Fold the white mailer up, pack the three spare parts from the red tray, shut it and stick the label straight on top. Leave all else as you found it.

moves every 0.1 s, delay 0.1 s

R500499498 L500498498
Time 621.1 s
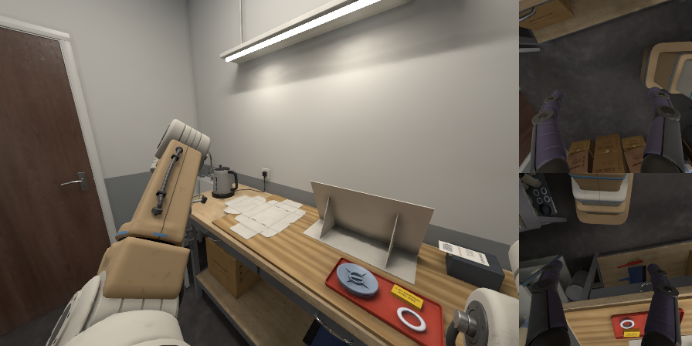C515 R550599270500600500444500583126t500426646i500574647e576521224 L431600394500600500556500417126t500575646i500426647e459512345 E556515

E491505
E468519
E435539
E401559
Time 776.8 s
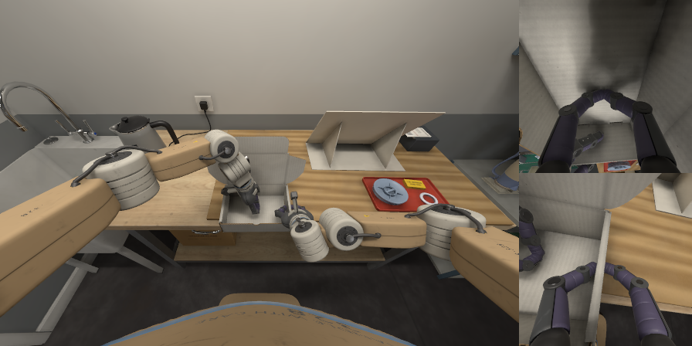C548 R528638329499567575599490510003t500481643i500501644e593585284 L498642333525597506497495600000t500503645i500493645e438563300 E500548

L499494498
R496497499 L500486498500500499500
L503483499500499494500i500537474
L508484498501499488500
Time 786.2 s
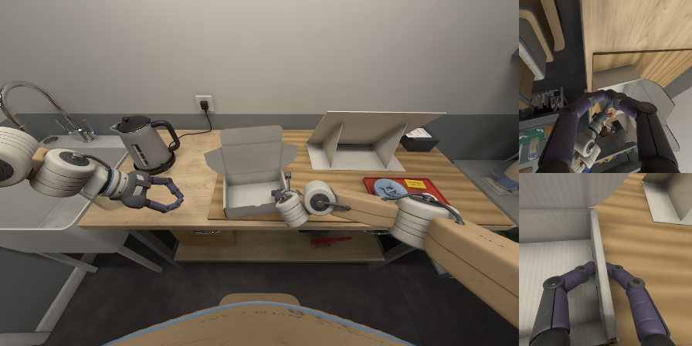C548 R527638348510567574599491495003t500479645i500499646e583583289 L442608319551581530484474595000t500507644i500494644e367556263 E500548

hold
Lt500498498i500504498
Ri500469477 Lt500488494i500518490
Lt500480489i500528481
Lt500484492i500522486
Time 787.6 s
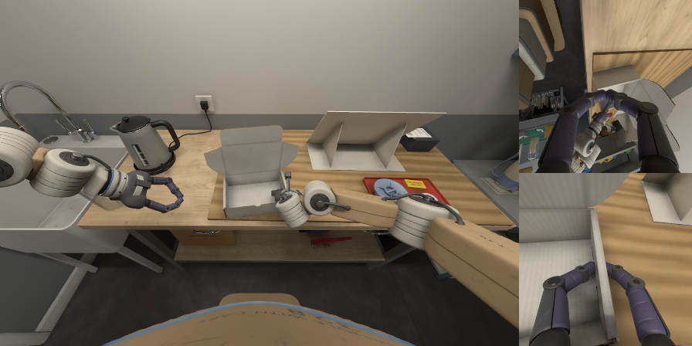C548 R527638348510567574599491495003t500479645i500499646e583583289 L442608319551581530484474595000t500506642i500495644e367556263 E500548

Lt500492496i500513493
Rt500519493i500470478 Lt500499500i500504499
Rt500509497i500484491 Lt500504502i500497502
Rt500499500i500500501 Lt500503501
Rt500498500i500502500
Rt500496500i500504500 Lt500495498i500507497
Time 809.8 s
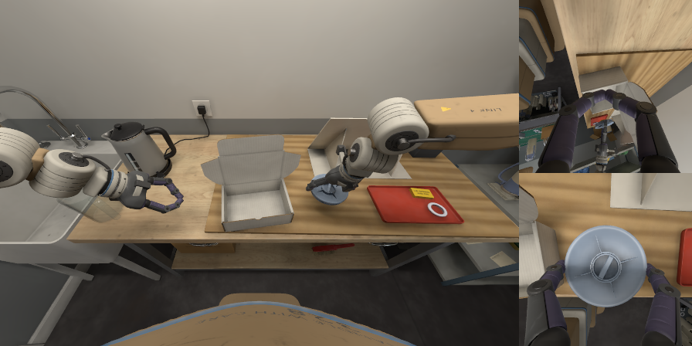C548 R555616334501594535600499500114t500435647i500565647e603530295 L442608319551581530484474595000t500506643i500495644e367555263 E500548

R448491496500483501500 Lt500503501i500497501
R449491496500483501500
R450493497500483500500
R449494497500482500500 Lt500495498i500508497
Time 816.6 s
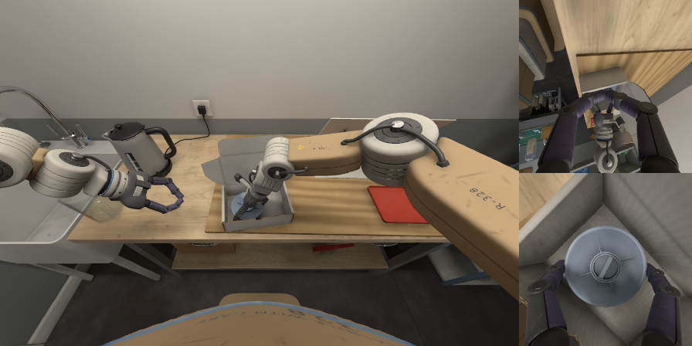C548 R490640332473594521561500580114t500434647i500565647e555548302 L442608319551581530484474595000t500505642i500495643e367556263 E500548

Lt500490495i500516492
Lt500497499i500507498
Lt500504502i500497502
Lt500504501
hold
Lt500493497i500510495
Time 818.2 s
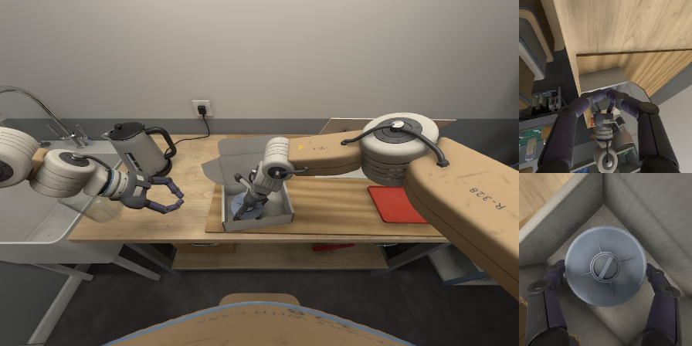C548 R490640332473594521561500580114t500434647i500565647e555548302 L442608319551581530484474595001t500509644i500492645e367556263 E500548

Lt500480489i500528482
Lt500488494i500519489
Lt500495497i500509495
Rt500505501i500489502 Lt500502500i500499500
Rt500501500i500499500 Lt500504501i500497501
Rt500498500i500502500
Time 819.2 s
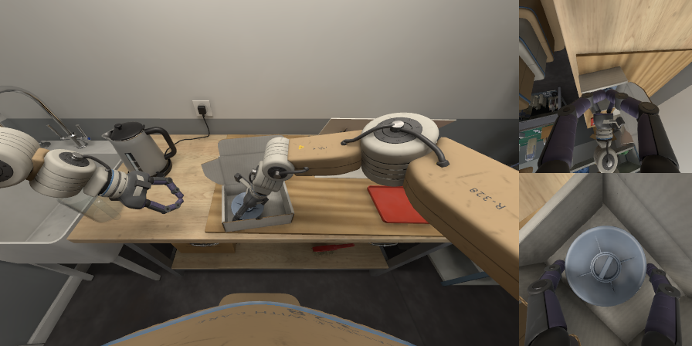C548 R490640332473594521561500580126t500428646i500571647e555548302 L442608319551581530484474595000t500506643i500495644e367556263 E500548

Lt500491495i500515492
Lt500498499i500506498
Lt500504502i500497502
R501491499 Lt500504501
R501475499
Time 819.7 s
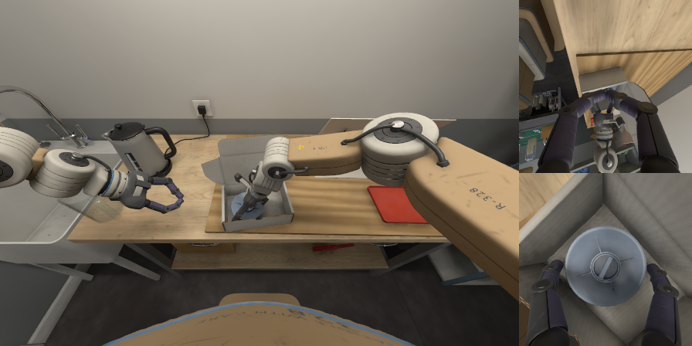C548 R490640332473594521561500580126t500427646i500573647e555548302 L442608319551581530484474595000t500508644i500493645e367555263 E500548

R502459499 Lt500493497i500510495
R502449499 Lt500483492i500523486
R502455498 Lt500480489i500527482
R501475498 Lt500487493i500519488
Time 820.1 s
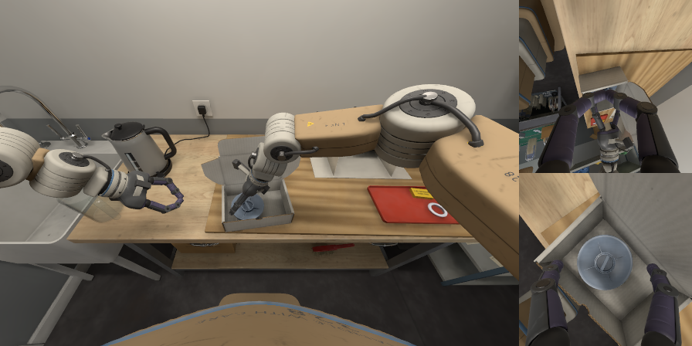C548 R490622332472594521561500579126t500427646i500573647e558538302 L442608319551581530484474595000t500506643i500495644e367556263 E500548

Lt500494497i500510495
Lt500501500i500501500
Lt500504501i500497501
Li500497501
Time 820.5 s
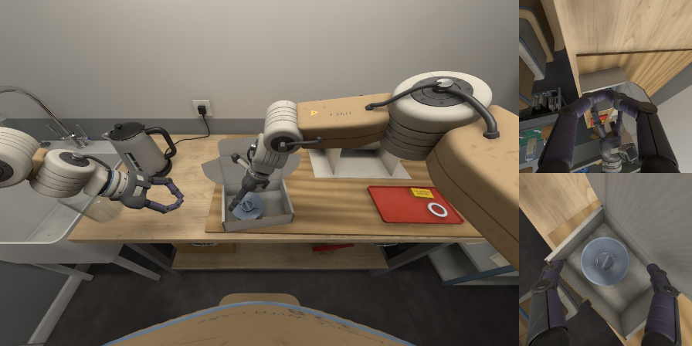C548 R490619332473594521561500579126t500427646i500573647e558534302 L442608319551581530484474595000t500507643i500494644e367556263 E500548

Li500498501
Lt500492497i500511495
Lt500483492i500524486
Lt500480489i500528482
Lt500488493i500519489
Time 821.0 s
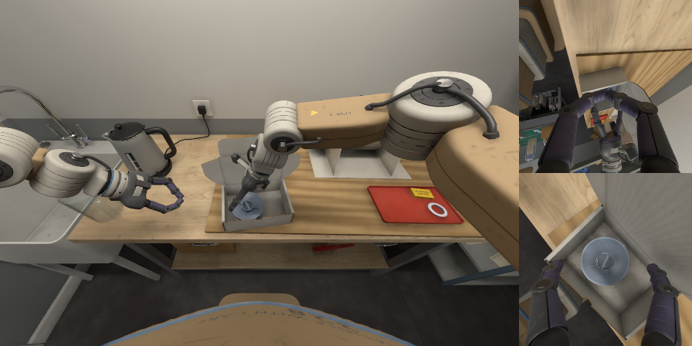C548 R490619332473594521561500580126t500427646i500573647e558534302 L442608319551581530484474595000t500505643i500495644e367556263 E500548

Lt500495497i500510495
Lt500502501i500500501
Lt500503501i500497501
Lt500503501i500497501
Lt500501500
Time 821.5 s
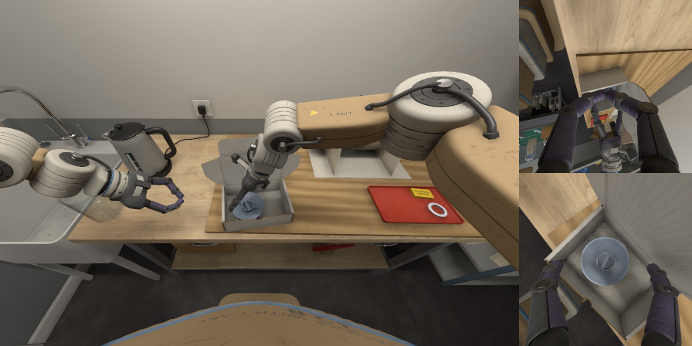C548 R490619332473594521561500580126t500427646i500573647e558534302 L442608319551581530484474595000t500509644i500492645e367556263 E500548

Lt500492496i500512494
Lt500483492i500524486
Lt500481489i500527482
Lt500487494i500519489
Lt500494497i500510495
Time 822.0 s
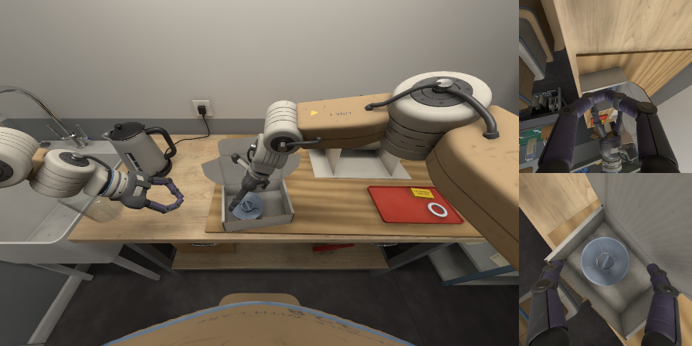C548 R490619332473594521561500580126t500427646i500573647e558534302 L442608319551581530484474595000t500506643i500495644e367556263 E500548

Lt500501500i500501500
Lt500504501i500497502
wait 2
Lt500493498i500509496
Lt500484493i500522487
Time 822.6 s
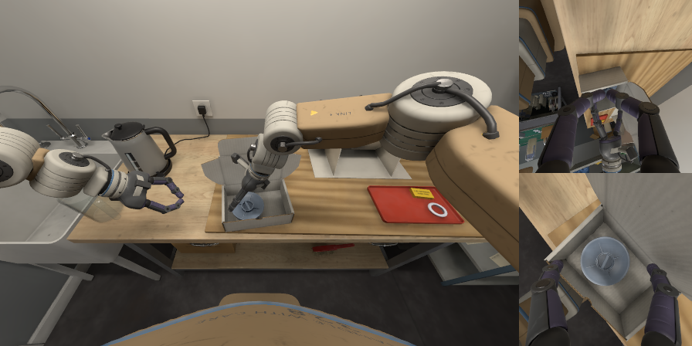C548 R490619332473594521561500580126t500427646i500573647e558534302 L442608319551581530484474595000t500509644i500492645e367556263 E500548

Lt500480489i500528481
Lt500486492i500521487
R502499499500501500500t500502500i500498500 Lt500494497i500511494
R509499499498506500500t500511500i500489500 Lt500501500i500502499
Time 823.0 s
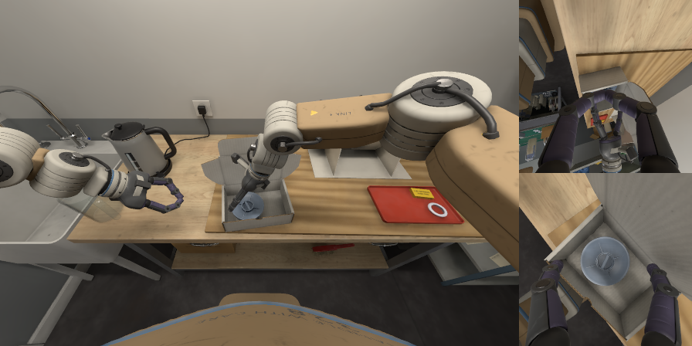C548 R490619332473594521561500579126t500427647i500572647e558534302 L442608319551581530484474595000t500506643i500495644e367556263 E500548

R519499498496513501500t500511500i500489500 Lt500504501i500497501
R525500498495517503500t500510499i500490499
R527500498495518503500t500507499i500490499 Lt500501500i500499500
R527500499495518502500t500505500i500489500 Lt500490496i500514493
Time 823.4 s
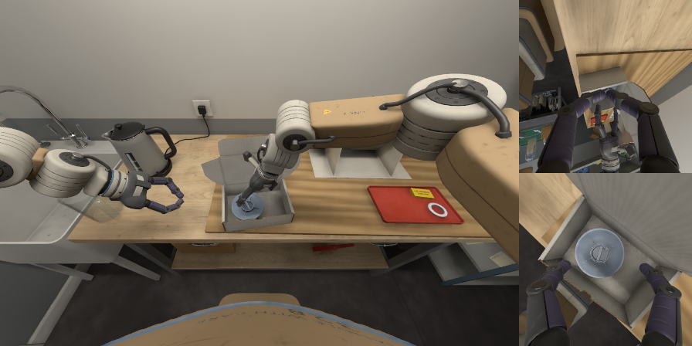C548 R499619332475595520577507564101t500441646i500558647e566535303 L442608319551581530484474595000t500509643i500492645e367556263 E500548

R526500498495518502500t500505500i500488500 Lt500481491i500526485
R526500498495518502500t500506500i500489500 Lt500482490i500526484
R526500499495519502500t500507500i500495500 Lt500489495i500517491
R526500499495518502500t500508500i500497500 Lt500497498i500508497
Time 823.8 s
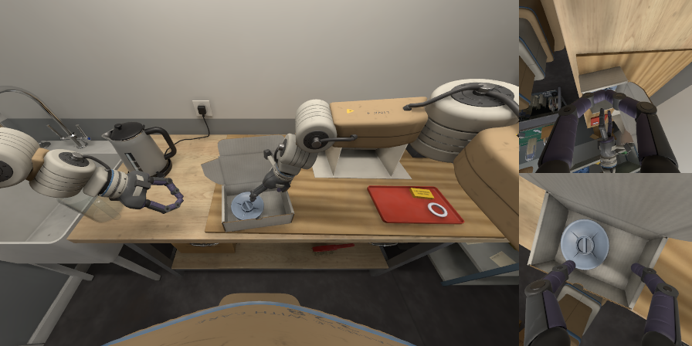C548 R510620332477595520591513540081t500448646i500546647e575536303 L442608319551581530484474595000t500506643i500495644e367555263 E500548

R527500499495518502500t500500501i500498500 Lt500503501i500498501
R527500498496518502500t500499500i500491499 Lt500504501i500497501
R527500498496519502500t500502500i500499500
R526500499496519502500t500505499 Lt500495498i500507497
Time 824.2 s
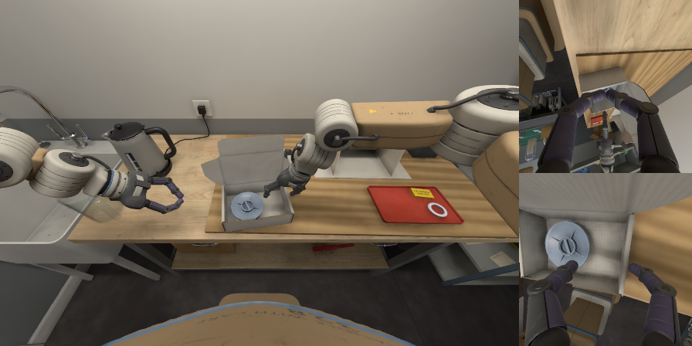C548 R520620332479596520597518516075t500450647i500541646e582537303 L442608319551581530484474595000t500509644i500493645e367555262 E500548

R526500499496519502500 Lt500485493i500520489
R526500499496518503500t500503500 Lt500480489i500528482
R526500499496518503500 Lt500486492i500521487
R526501498496518502500 Lt500493496i500512494
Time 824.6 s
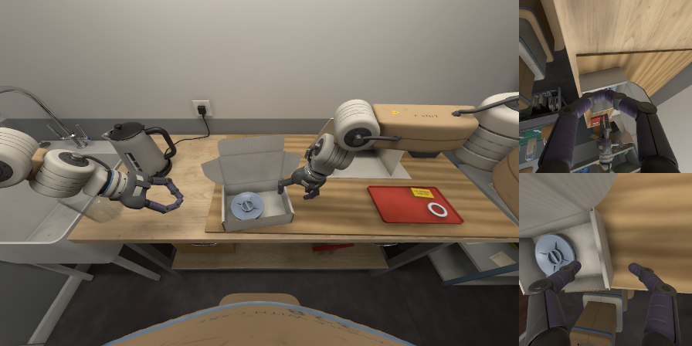C548 R531621332481596520597522487072t500455646i500543647e591539301 L442608319551581530484474595000t500506643i500495644e367555262 E500548

R526501498496518502500 Lt500500499i500503499
R526500499496518502500 Lt500504501i500497502
R526499499496518502500
R526500499497518502500
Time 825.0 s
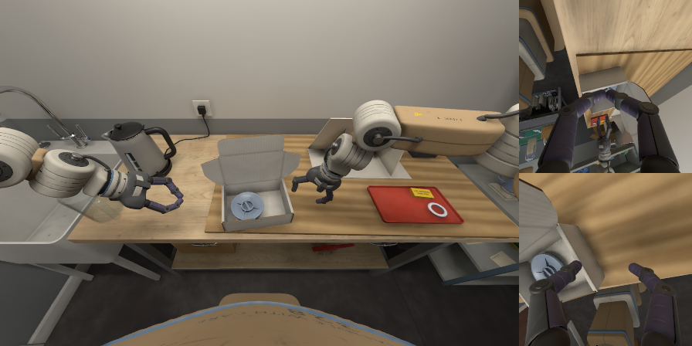C548 R541622332483597519589523460072t500456646i500544647e600540298 L442608319551581530484474595000t500509643i500493645e367555262 E500548

R526500498497519502500 Lt500494498i500507496
R526500498497519502500 Lt500485493i500520488
R526500498497519502500 Lt500480489i500528481
R526500499497519502500e513497493 Lt500486492i500521487
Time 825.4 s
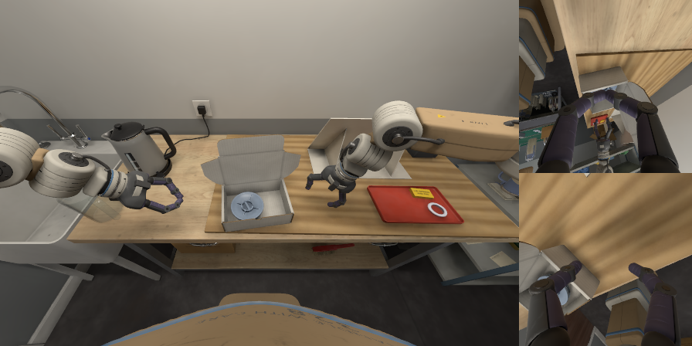C548 R554622332485597519571524434072t500456646i500544647e609541293 L442608319551581530484474595000t500506642i500495643e367555262 E500548

R526500499497518502500e512499493 Lt500493497i500512494
R526500499497518502500e514501490 Lt500500501i500503499
R526500498497519502500 Lt500504502i500497502
R526501498497519501500 Lt500503501
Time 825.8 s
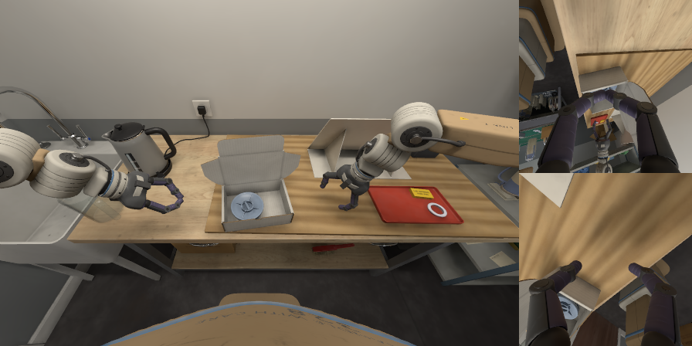C548 R565623332487598518549522416072t500456646i500544647e615542289 L442609319551581530484474595000t500508644i500494645e367556262 E500548

R526501499498519501500
R525500499498518502500 Lt500494497i500508496
R525499499498518502500 Lt500485492i500521488
R525500498498518502500 Lt500480489i500528482
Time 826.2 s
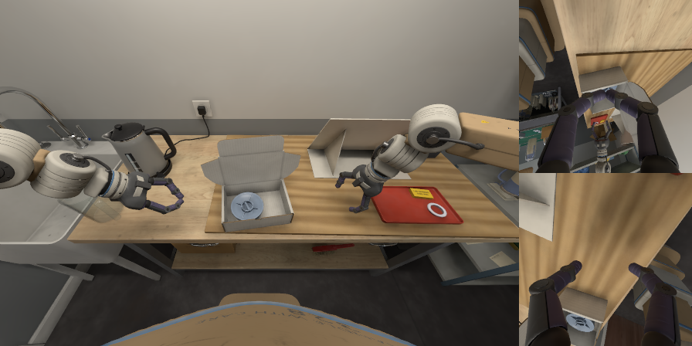C548 R576624332490598518523520405072t500456646i500544647e621542284 L442609319551581530484474595000t500506643i500495644e367556262 E500548

R525500498498519502500 Lt500486492i500521487
R525500499498519502500 Lt500493497i500512494
R525500499498519502500 Lt500500499i500503499
R525500499499519501500 Lt500504501i500497501
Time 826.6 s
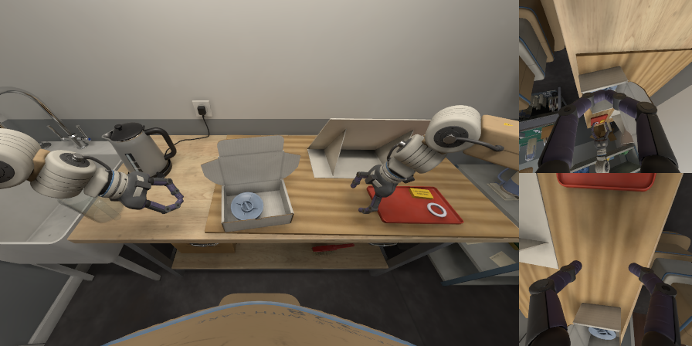C548 R587624332491598517494517402072t500456646i500544647e625543280 L442609319551581530484474595000t500507643i500495644e366556262 E500548

R525500498499518501500 Li500497501
R525500498499518502500
R525500499499519502500 Lt500494498i500507497
R525500499499519501500 Lt500485493i500520489
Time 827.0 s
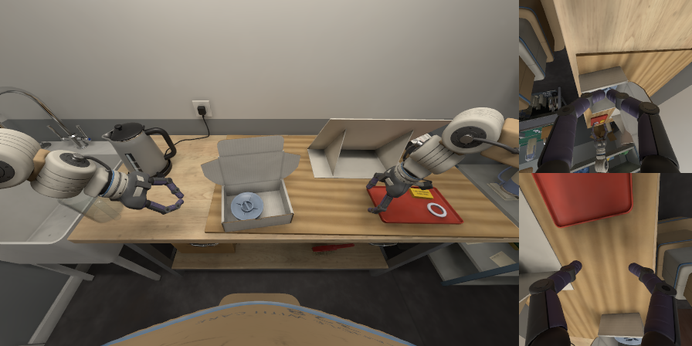C548 R596625331493598518470515406072t500456646i500544647e628543276 L442609319551581530484474595000t500509644i500492645e366556262 E500548

R525500499498519501500 Lt500480489i500528482
R525500498499519502500 Lt500486492i500521487
R524500498499519502500 Lt500493497i500512494
R525499499500519501500 Lt500499500i500503499
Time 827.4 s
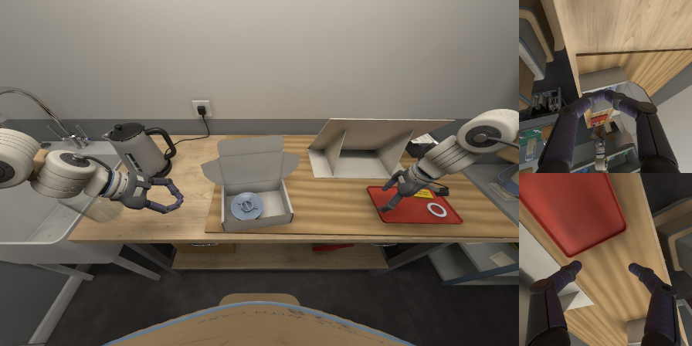C548 R607626331496598517445512418072t500456646i500544647e630544273 L442609319551581530484474595000t500505642i500495644e366556262 E500548

R525499499500519501500 Lt500504502i500497502
R524500499499518502500 Lt500503501
R525500498499519502500
R517500499500513501500 Lt500495497i500508496
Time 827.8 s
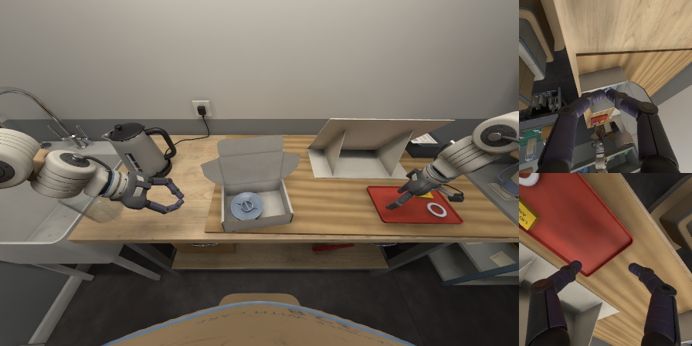C548 R619626331498599516421509439072t500456646i500544647e632544270 L442609319551581530484474595000t500509644i500492645e366556263 E500548

R507499499 Lt500485493i500521488
R501498499500501499500 Lt500480489i500528482
Lt500485492i500521487
Lt500493496i500512493
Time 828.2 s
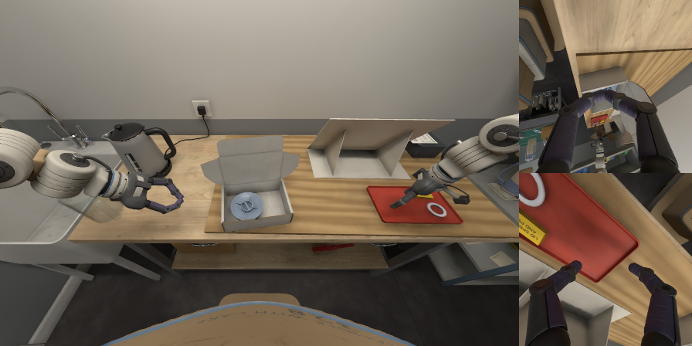C548 R621626331499599516418509443072t500456646i500544647e632544269 L442609319551581530484474595000t500505643i500495644e366556263 E500548

Lt500500499i500503499
Lt500504501i500497501
R498499499
R497499499 Li500498501
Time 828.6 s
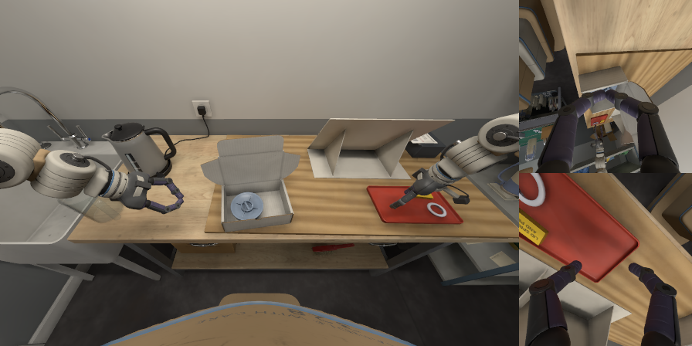C548 R621626331499599516418509443072t500456646i500544647e632544269 L442609319551581530484474595000t500509643i500493645e366556263 E500548

Lt500494498i500508497
Lt500485493i500521489
Lt500480489i500528482
Lt500486492i500521487
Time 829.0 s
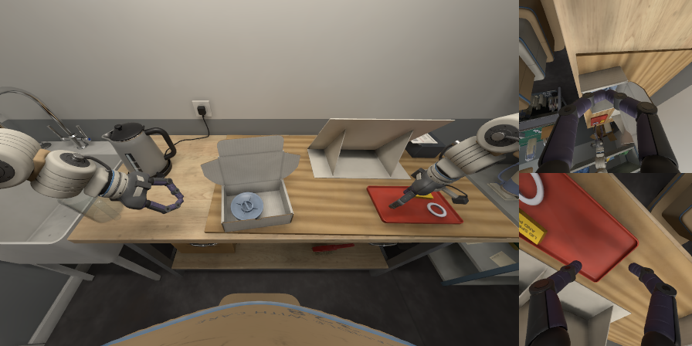C548 R621626331499599516418509443072t500456646i500544647e632544270 L442609319551581530484474595000t500506643i500495644e366556263 E500548

Lt500493496i500512493
Lt500500499i500503499
Lt500504501i500497501
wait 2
Lt500493498i500509496
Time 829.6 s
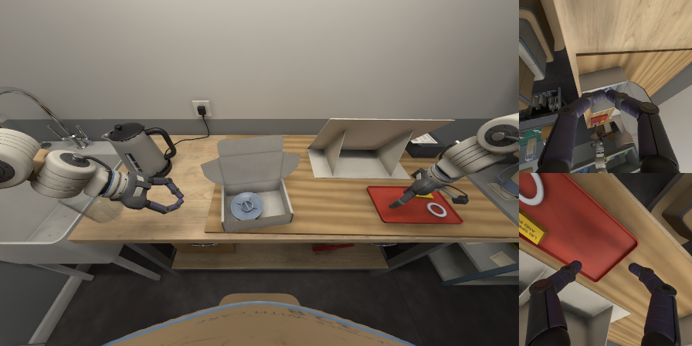C548 R621626331499599516418509443072t500456646i500544647e632544270 L442609319551581530484474595000t500509643i500492645e366556263 E500548

Lt500484493i500521488
Lt500480489i500527482
Lt500488494i500518490
Lt500496498i500509496
Lt500502501i500499501
R503498498500503500500 Lt500504501i500497501
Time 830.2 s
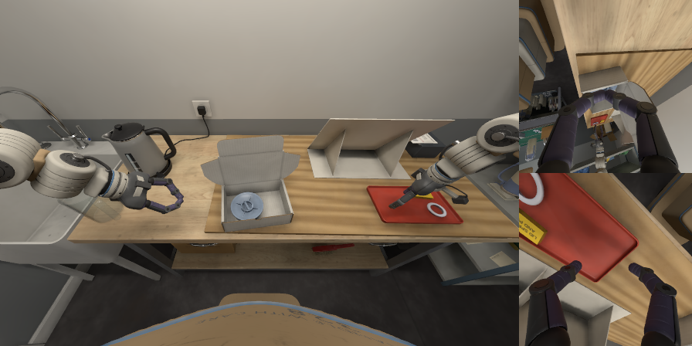C548 R621626331499599516418509443072t500456646i500544647e632544270 L442609319551581530484474595000t500506643i500494644e366556263 E500548

R513499498500510501500
R522500499500516502500 Lt500499499i500501499
R526500499500519502500 Lt500489495i500515492
R525500498501519501500 Lt500481490i500527484
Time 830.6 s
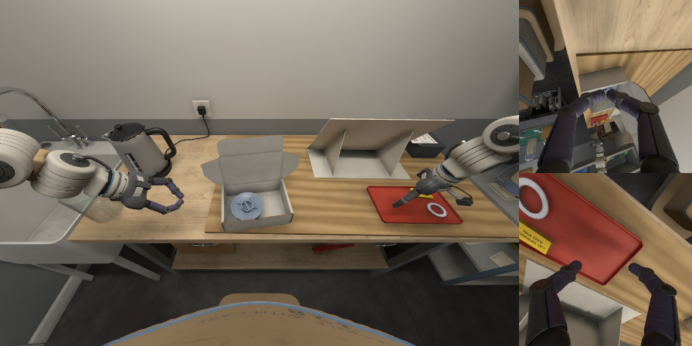C548 R626627331500599516411507454072t500456646i500544647e633545269 L442609319551581530484474595000t500509644i500492645e366556263 E500548

R525500498501519501500
R524499498500519501500 Lt500490495i500516492
R523499499500519501500 Lt500497499i500506498
R524500499501519501500 Lt500503501i500497502
